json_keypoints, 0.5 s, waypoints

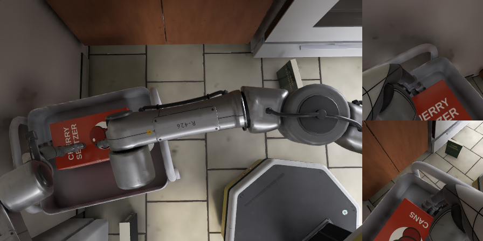R 661 276 714, 52 47 -71, -13 -78 -61, 101, tips 9 -10 133, 24 110 136, 5 103 137, -12 109 132. L 733 415 703, 6 -53 -85, -52 -74 42, 91, tips 9 10 133, 24 -98 138, 6 -97 136, -11 -112 132. Camera 506 192 1480, 10 -8 -99, -63 -78 0
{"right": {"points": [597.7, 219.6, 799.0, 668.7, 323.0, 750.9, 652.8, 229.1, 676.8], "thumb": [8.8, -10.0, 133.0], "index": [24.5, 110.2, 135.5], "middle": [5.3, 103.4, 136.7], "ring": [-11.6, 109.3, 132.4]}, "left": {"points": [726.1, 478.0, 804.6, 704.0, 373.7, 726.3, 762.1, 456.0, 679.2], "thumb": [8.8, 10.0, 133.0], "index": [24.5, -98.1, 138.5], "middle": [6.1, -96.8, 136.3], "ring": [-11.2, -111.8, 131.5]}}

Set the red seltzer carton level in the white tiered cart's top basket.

{"right": {"points": [596.8, 219.4, 893.4, 667.9, 324.4, 847.6, 652.3, 229.2, 770.9], "thumb": [8.8, -9.9, 133.1], "index": [24.6, 113.1, 134.8], "middle": [6.3, 108.7, 135.7], "ring": [-11.5, 113.3, 131.9]}, "left": {"points": [727.0, 476.2, 900.2, 701.0, 367.0, 825.5, 765.9, 456.9, 772.6], "thumb": [8.8, 9.9, 133.1], "index": [25.2, -111.5, 135.3], "middle": [6.1, -110.0, 135.4], "ring": [-11.1, -112.4, 131.6]}}
